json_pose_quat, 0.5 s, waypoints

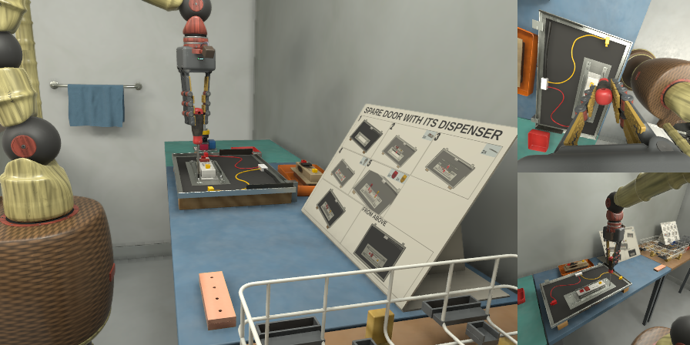R 444 19 183, 0 -1 -100, -91 -41 0, 30. Camera 431 -1037 301, 17 95 -25, 99 -17 2
{"arm": {"position": [0.444, 0.019, 0.183], "rotation": [0.001, 0.838, -0.545, 0.003], "gripper": 0.030}}

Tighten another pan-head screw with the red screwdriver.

{"arm": {"position": [0.444, 0.020, 0.181], "rotation": [0.000, 0.388, -0.922, 0.000], "gripper": 0.000}}
